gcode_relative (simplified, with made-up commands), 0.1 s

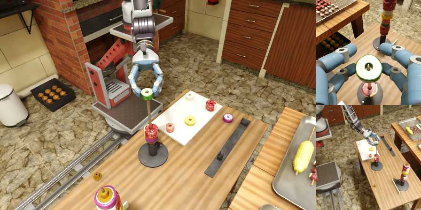R 672 -463 378, 56 -64 -52, -75 -66 0, 33, tips 19 -25 147, 18 25 147, -18 26 147, -18 -26 147. Base. Camera 1068 -861 826, -49 55 -68, 77 63 -4

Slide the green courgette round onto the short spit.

G91 G1 X-0.1 Y-0.2 Z-6.7 A0.0 B0.0 C0.0 S33.9
M100 (middle) 0.0 -1.7 -0.8
